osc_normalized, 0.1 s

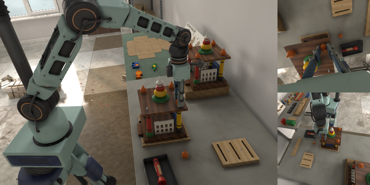R 524 183 215, 1 0 -100, 25 -97 0, 26. Base. Camera 471 -565 765, -13 82 -55, 99 9 -10

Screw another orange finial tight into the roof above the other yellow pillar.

[-0.003, 0.001, -0.002, 0.002, -0.002, -0.353, 0.76, 0.000, 0.000, 0.000]
